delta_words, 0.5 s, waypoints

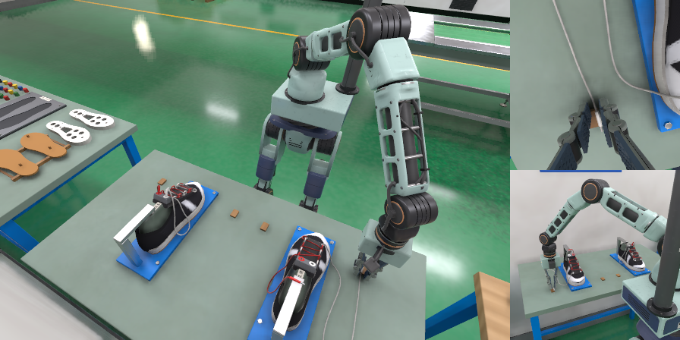R 305 670 288, 0 100 0, -88 0 47, 16. Base. Camera 698, 1 71 71, 100 -2 0

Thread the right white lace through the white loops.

R down 2 close 16 B500500500
